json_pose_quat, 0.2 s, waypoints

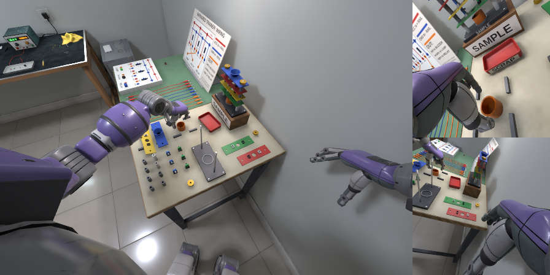R 328 -249 200, -8 16 -98, 91 42 0, 96, tips 15 -12 123, 21 106 124, 4 106 125, -13 107 122. L 527 267 48, 6 12 -99, -91 42 0, 37, tips 15 -11 125, 15 -82 126, 6 -44 75, -10 -40 66. Base. Camera 93 20 605, 56 16 -82, 27 -96 0
{"right": {"position": [0.328, -0.249, 0.200], "rotation": [0.074, -0.535, -0.840, -0.045], "gripper": 0.096, "thumb": [0.015, -0.012, 0.123], "index": [0.021, 0.106, 0.124], "middle": [0.004, 0.106, 0.125], "ring": [-0.013, 0.107, 0.122]}, "left": {"position": [0.527, 0.267, 0.048], "rotation": [0.059, -0.536, 0.841, 0.036], "gripper": 0.037, "thumb": [0.015, -0.011, 0.125], "index": [0.015, -0.082, 0.126], "middle": [0.006, -0.044, 0.075], "ring": [-0.010, -0.040, 0.066]}, "base": [0.000, 0.000, 0.000]}

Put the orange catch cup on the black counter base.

{"right": {"position": [0.328, -0.248, 0.201], "rotation": [0.072, -0.539, -0.838, -0.046]}, "left": {"position": [0.528, 0.267, 0.025], "rotation": [0.060, -0.536, 0.841, 0.036], "gripper": 0.036, "middle": [0.006, -0.044, 0.074]}}
